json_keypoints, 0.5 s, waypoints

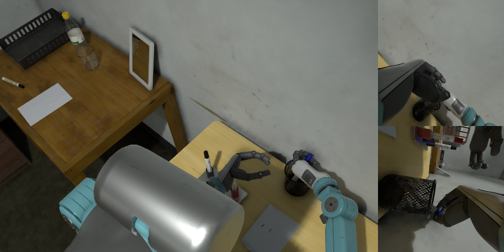R 620 -28 839, 84 23 -50, -11 96 26, 10, tips 15 35 124, 21 61 125, 4 60 125. L 479 42 935, 52 -85 0, -85 -52 0, 23, tips 15 -27 124, 21 -66 125, 4 -66 125. Base. Camera 1 -228 1836, 42 47 -78, 60 -79 -16
{"right": {"points": [519.7, -55.1, 898.5, 621.8, -42.1, 835.0, 618.5, -13.3, 842.7], "thumb": [15.2, 35.2, 124.1], "index": [21.2, 60.5, 125.1], "middle": [4.2, 60.0, 125.3]}, "left": {"points": [416.5, 144.3, 934.5, 461.0, 30.8, 934.6, 497.9, 53.5, 934.6], "thumb": [14.5, -27.5, 124.5], "index": [21.3, -65.7, 125.1], "middle": [3.9, -65.9, 125.2]}, "base": [0.0, 0.0, 0.000]}

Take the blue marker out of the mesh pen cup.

{"right": {"points": [506.2, -54.5, 939.8, 613.5, -35.8, 888.3, 610.5, -16.6, 892.9], "thumb": [16.1, 48.2, 120.1], "index": [20.3, 52.5, 122.1], "middle": [4.2, 55.0, 123.3]}, "left": {"points": [416.5, 144.3, 934.5, 461.0, 30.8, 934.5, 497.8, 53.5, 934.6], "thumb": [14.7, -27.4, 124.4]}, "base": [0.0, 0.3, 0.000]}
